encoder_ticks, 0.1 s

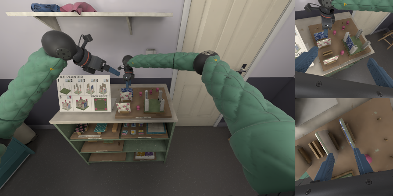R joints 97 21 -103 75 -80 75 -14, 934 -7 164, 4 11 -99, 92 -40 -1, 44. L joints 64 39 -38 130 -112 88 30, 676 78 410, 53 -53 -66, -69 -72 2, 110. Torso joints 700. Base. Camera 151 -15 622, 78 -15 -61, -19 -98 0
3146,2287,877,2905,1138,2898,1890,44,2774,2487,1621,3527,769,3055,2394,110,700,0,0,2048

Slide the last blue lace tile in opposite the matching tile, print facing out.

3142,2244,872,2839,1143,2942,1787,44,2774,2487,1621,3527,769,3055,2394,110,700,0,0,2048
